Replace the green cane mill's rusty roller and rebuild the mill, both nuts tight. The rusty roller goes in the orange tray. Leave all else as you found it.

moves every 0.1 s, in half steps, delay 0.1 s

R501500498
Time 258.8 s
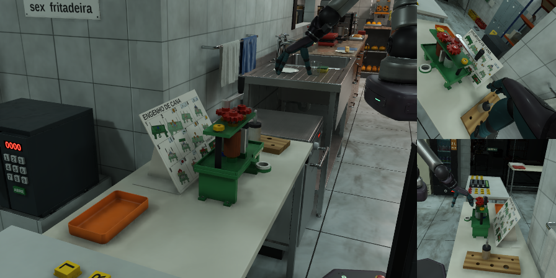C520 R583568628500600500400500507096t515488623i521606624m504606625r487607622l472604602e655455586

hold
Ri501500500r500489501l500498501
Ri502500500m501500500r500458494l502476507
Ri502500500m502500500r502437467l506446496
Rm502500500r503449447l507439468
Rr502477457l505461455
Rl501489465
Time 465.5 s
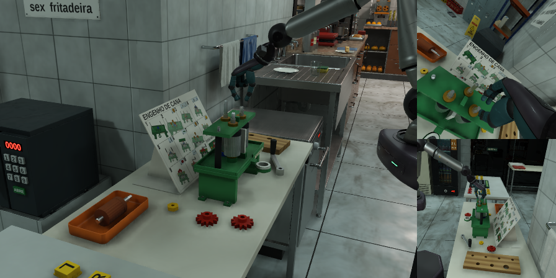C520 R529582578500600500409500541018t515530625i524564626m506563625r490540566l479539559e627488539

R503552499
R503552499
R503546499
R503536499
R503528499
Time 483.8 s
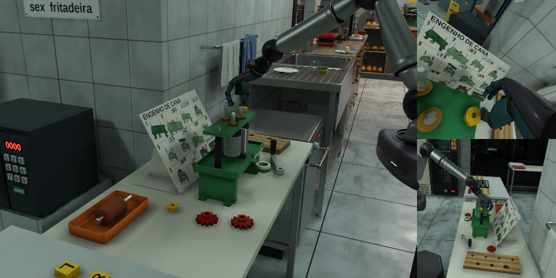C520 R529594604497600501419497558028t511534622i524577626m506576625r490540566l479539559e618496551

R495506435t501480502
R502502461t507487501
R518502488500496500500t508495501
R526502505500470500500t506503501
R520502506501442498500t505506500e574528600
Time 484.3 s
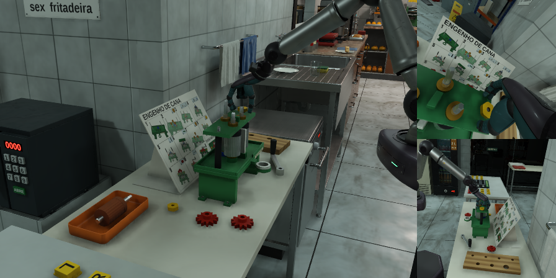C520 R530596596498600501418498557052t511510624i524577626m506576625r490540566l479539559e618494546

R509502504501414498500t503506500e593558641
R503496502502394501500e593586655
R501494503501380503500
R502492504502372504500t499501500
R502492504501386506500
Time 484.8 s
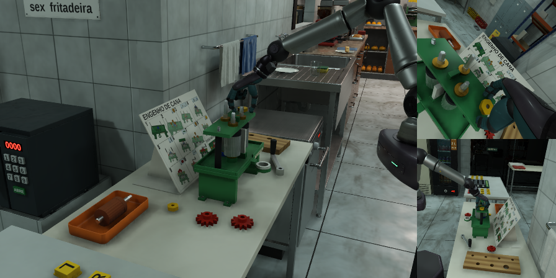C520 R531596596500600501400500492045t515516625i524577626m506576625r490540566l479539559e635509574

R503492502500422504500
R504496500
hold
hold
R504500498500498500500
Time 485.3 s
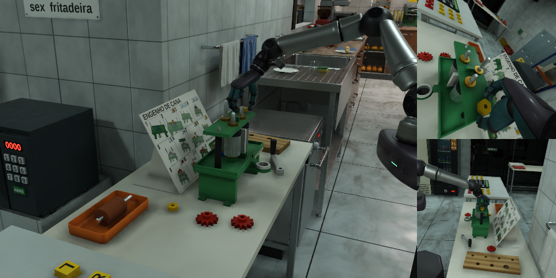C520 R532596597497600500409498459045t515516625i524577626m506576625r490540566l479539559e637519583

hold
hold
R502498497
hold
hold
R499498497
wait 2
R502498497
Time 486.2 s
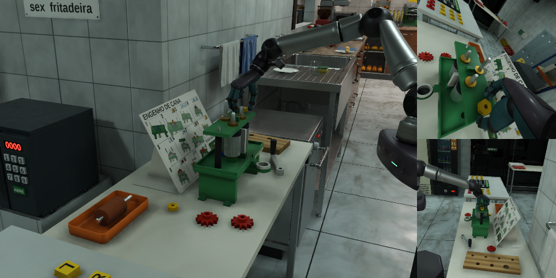C520 R532596597498600500409498459045t515516625i524577626m506576625r490540566l479539559e636520583

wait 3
R501498498500526500500
R499496494500548500500
R491492473500550500500
R478488450
R458490451
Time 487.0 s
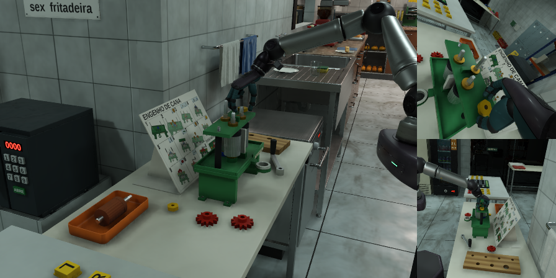C520 R531595595498600500403498478045t515516625i524577626m506576625r490540566l479539559e636512577

R441494469
R440496502
R447498527
R470498547
R497500560t495502500
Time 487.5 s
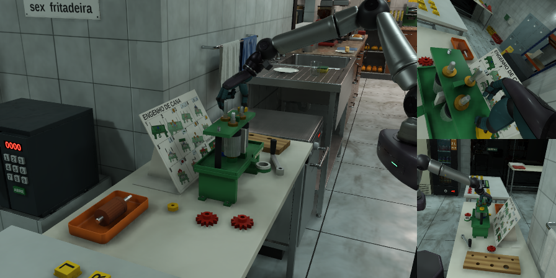C520 R520595592498600500402498482045t520516625i524577626m506576625r490540566l479539559e627514576

R527500553t493500500
R552500538t492496500
R562502507t493491500
R562502478t497485501
R539502451t502483502
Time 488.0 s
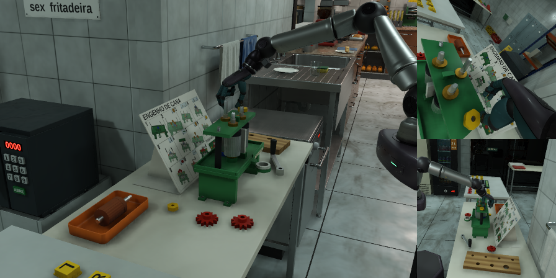C520 R525594600497600501402497482035t508527623i524577626m506576625r490540566l479539559e632514578

R512502437t508486502
R477500443t510493501
R457500460t510500500
R446500491t508505500
R451500521t504508500
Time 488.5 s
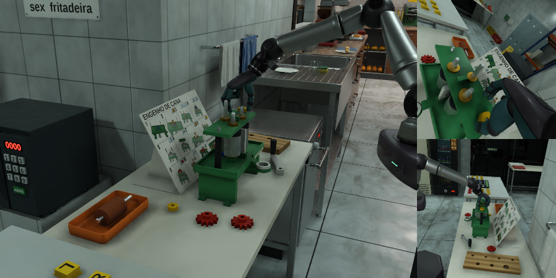C520 R525595591498600500402498481055t517506624i524577626m506576625r490540566l479539559e630512575

R471500545t500510500
R495500559t496510500
R517500563t493508500
R531500558t491501500
R545502545t489495501
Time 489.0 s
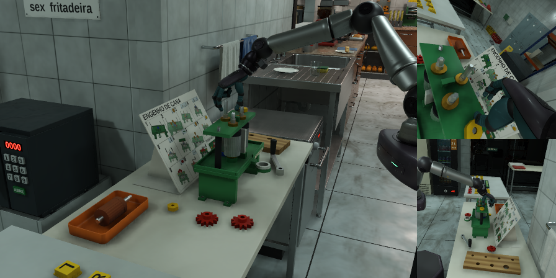C520 R520595598498600500402498482035t523526623i524577626m506576625r490540566l479539559e627516578

R554502527t489489502
R560500488t493490501
R559500457500496500500t499496500
R546500451500474500500t503499500e542498508
R529500466502452501500e524532530
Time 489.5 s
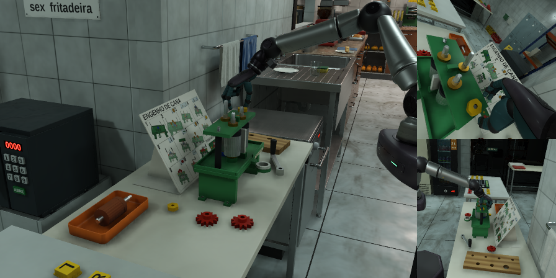C520 R530595600498600500402498481045t512516624i524577626m506576625r490540566l479539559e636513578

R514500485502452501500e509544534
Re499532523
hold
hold
hold
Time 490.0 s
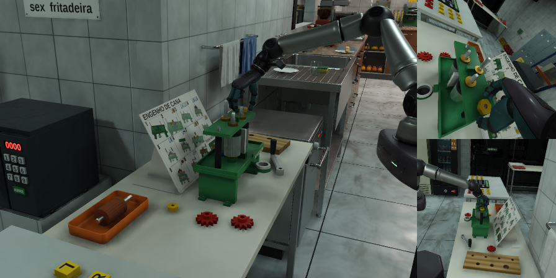C520 R532596597497600501409498460045t515517624i524577626m506576625r490540566l479539559e637519582

hold
R501498498498526499500t500505500i500494500m500496501
R501498498498550499500
R502496497498572499500t500505500i500494500m500495500
R502496497499578502500t500505500i500494500m500494500
R504496498499560502500t500504500i500494500m500494500
